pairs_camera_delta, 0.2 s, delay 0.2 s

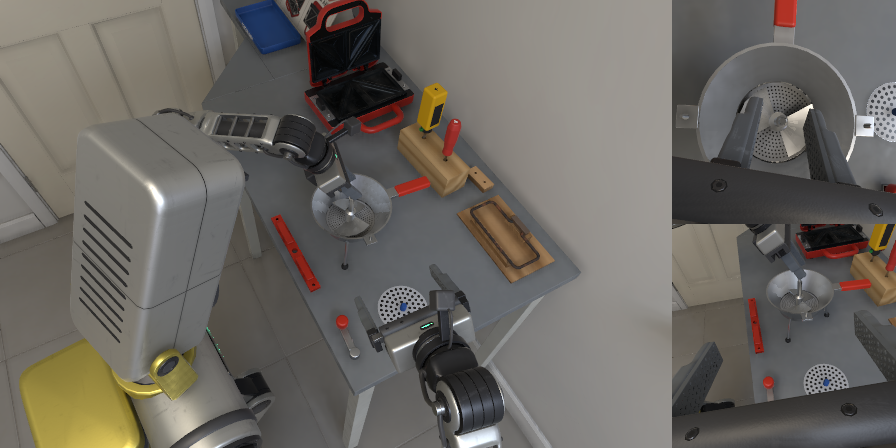R 92 97 737, -27 -48 83, 92 -38 8, 110. L 33 -79 1030, 50 35 80, 25 82 -51, 35. Base. Camera 1815, 2 -56 -83

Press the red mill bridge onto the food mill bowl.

R: position x=+0 y=+0 z=+0 | L: position x=-66 y=-12 z=-2 rotation rx=+2.6 ry=+7.6 rz=+14.4 | base forward=+0 left=+0 turn_left=+0.0
